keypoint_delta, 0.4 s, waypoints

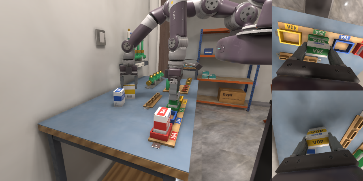R -40 202 783, 1 100 0, 100 -1 4, 67. L 173 195 607, 1 100 0, -41 0 -91, 70. Base. Camera 1121, 0 28 96, 100 0 0

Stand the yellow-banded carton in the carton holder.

R500500500505500501496500500 L500500500494501487506501513 B500500500
